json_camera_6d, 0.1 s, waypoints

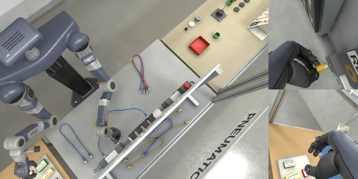R -580 469 937, 3 50 87, 3 87 -50, 27, tips 15 26 125, 24 68 126, 6 68 125, -10 40 66, -22 39 60. L -139 377 1206, -8 77 63, -65 45 -62, 2, tips 13 -37 124, 25 -57 126, 6 -50 123, -10 -40 61, -21 -40 55. Base. Camera 2173, 0 -24 -97
{"right": {"position": [-0.580, 0.469, 0.937], "rotation": [0.999, -0.041, -0.008, 0.031, 0.867, -0.498], "gripper": 0.027, "thumb": [0.015, 0.026, 0.125], "index": [0.024, 0.068, 0.126], "middle": [0.006, 0.068, 0.125], "ring": [-0.010, 0.040, 0.066], "little": [-0.022, 0.039, 0.060]}, "left": {"position": [-0.139, 0.377, 1.206], "rotation": [0.760, 0.459, -0.461, -0.645, 0.446, -0.620], "gripper": 0.002, "thumb": [0.013, -0.037, 0.124], "index": [0.025, -0.057, 0.126], "middle": [0.006, -0.050, 0.123], "ring": [-0.010, -0.040, 0.061], "little": [-0.021, -0.040, 0.055]}, "base": [0.000, 0.000, 0.000]}

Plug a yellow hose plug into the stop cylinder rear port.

{"right": {"position": [-0.579, 0.469, 0.937], "rotation": [0.999, -0.040, -0.007, 0.032, 0.866, -0.499], "gripper": 0.027, "thumb": [0.015, 0.026, 0.125], "index": [0.024, 0.068, 0.126], "middle": [0.006, 0.068, 0.125], "ring": [-0.010, 0.040, 0.066], "little": [-0.022, 0.039, 0.060]}, "left": {"position": [-0.133, 0.383, 1.203], "rotation": [0.760, 0.449, -0.470, -0.646, 0.438, -0.625], "gripper": 0.000, "thumb": [0.017, -0.055, 0.117], "index": [0.022, -0.045, 0.122], "middle": [0.006, -0.044, 0.120], "ring": [-0.010, -0.041, 0.060], "little": [-0.021, -0.040, 0.054]}, "base": [0.000, 0.000, 0.000]}
